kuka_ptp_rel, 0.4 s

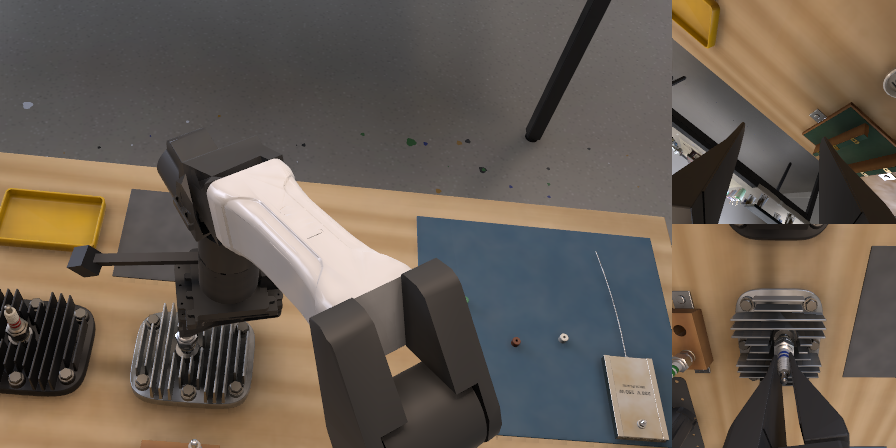R joints 36 -5 119 65 90 111, 249 -111 76, 0 1 -100, 96 26 0, 11. L joints -17 -17 123 48 72 15, 328 316 120, 49 -17 -85, -36 85 -38, 75. Camera -124 -212 832, 57 -5 -82, 9 -99 12

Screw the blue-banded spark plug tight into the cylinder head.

R: PTP_REL {A1 0.07, A2 -0.39, A3 0.25, A4 -0.07, A5 -0.08, A6 1.52}
R: GRIP(21.4)
